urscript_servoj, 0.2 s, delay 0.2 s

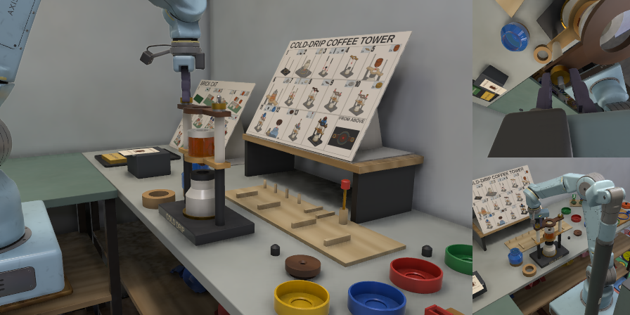R joints 19 17 35 105 -31 73 26, 494 68 1079, 0 0 -100, -44 -90 0, 26. Torso joints 501. Camera 115 -840 1146, 48 85 -21, 87 -49 0
servoj([0.3311, 0.2916, 0.6085, 1.8315, -0.5442, 1.2669, 0.4568])
rq_move(163)
set_torso([0.501])

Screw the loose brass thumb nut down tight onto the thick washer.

servoj([0.2010, 0.2864, 0.4222, 1.8155, -0.4848, 1.2593, 1.2461])
rq_move(197)
